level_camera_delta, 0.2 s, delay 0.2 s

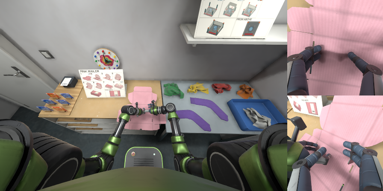R 30 789 393, -53 66 54, 80 19 56, 42, tips 0 -31 145, 12 29 146, -12 27 146. L -56 865 368, -4 95 29, 100 4 3, 68, tips 0 42 145, 12 -43 147, -12 -45 146. Base. Camera 1687, 0 83 55, 100 0 0

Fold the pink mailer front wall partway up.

R534491420521500470502t500501500i500501500m500503500 L505505499500501500504t500508501i500500500m500508501 B500500500
